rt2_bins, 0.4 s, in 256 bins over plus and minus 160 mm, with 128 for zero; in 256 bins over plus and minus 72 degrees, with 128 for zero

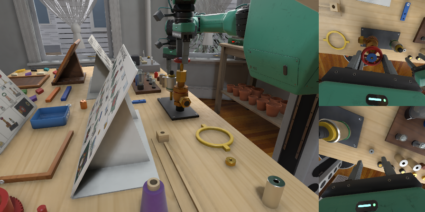R 348 -347 104, -1 -1 -100, 55 -84 0, 54. L 381 -129 215, -1 0 -100, 0 -100 0, 59. Base. Camera 607 578 344, -18 -90 -40, -98 20 0

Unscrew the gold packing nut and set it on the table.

0 129 130 151 128 128 65 129 128 130 145 128 128 128 142 128 128 128
